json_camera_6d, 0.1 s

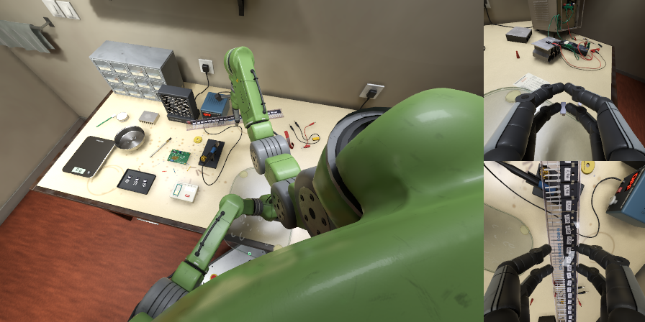R -8 -183 820, 0 49 87, -17 -86 49, 37, tips 19 -27 146, 18 26 146, -18 27 146, -18 -26 146. L 192 182 744, 89 13 43, 19 77 -62, 0, tips 18 6 146, 18 -7 146, -18 -12 147, -18 9 147. Head -32 60. Camera 842, 0 -49 -87
{"right": {"position": [-0.008, -0.183, 0.820], "rotation": [-0.985, 0.150, -0.081, -0.171, -0.856, 0.488], "gripper": 0.037, "thumb": [0.019, -0.027, 0.146], "index": [0.018, 0.026, 0.146], "middle": [-0.018, 0.027, 0.146], "ring": [-0.018, -0.026, 0.146]}, "left": {"position": [0.192, 0.182, 0.744], "rotation": [0.412, -0.630, -0.659, 0.186, 0.766, -0.616], "gripper": 0.000, "thumb": [0.018, 0.006, 0.146], "index": [0.018, -0.007, 0.146], "middle": [-0.018, -0.012, 0.147], "ring": [-0.018, 0.009, 0.147]}, "head": [-0.552, 1.052]}

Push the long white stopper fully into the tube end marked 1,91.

{"right": {"position": [-0.008, -0.183, 0.819], "rotation": [-0.985, 0.150, -0.082, -0.171, -0.857, 0.487], "gripper": 0.022, "thumb": [0.018, 0.010, 0.127], "index": [0.018, -0.023, 0.115], "middle": [-0.018, -0.023, 0.115], "ring": [-0.018, 0.023, 0.115]}, "left": {"position": [0.131, 0.163, 0.749], "rotation": [0.295, -0.741, -0.604, 0.353, 0.671, -0.651], "gripper": 0.000, "thumb": [0.018, 0.004, 0.145], "index": [0.018, -0.004, 0.145], "middle": [-0.018, -0.006, 0.144], "ring": [-0.018, 0.004, 0.145]}, "head": [-0.553, 1.052]}
